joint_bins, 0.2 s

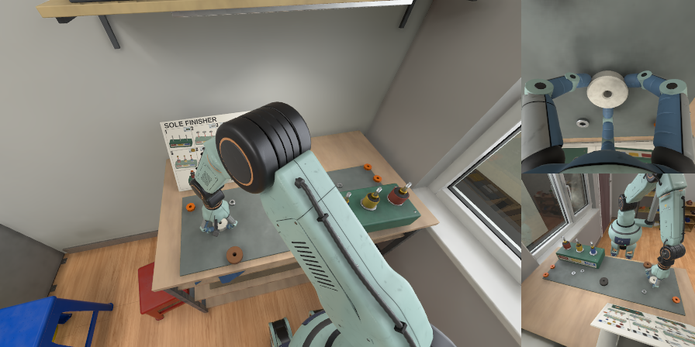R joints -31 44 99 -7 31 -21, 426 273 818, 0 0 -100, 53 85 0, 52, tips 0 -35 140, 29 17 139, -29 16 139. Torso joints 286. Base. Camera 48 194 1534, 63 -13 -76, -21 -98 0

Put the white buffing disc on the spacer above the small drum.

128 124 129 129 131 128 66 128 128 128 128 128 128 128 128 128 128 128 128 128
